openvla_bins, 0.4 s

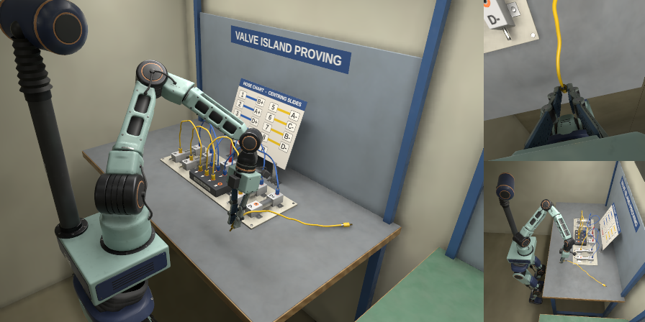R -23 196 1260, -18 93 33, 67 36 -65, 16. Base. Camera 899, 2 -88 -48

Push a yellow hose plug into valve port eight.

80 94 177 157 145 101 0 128 128 128
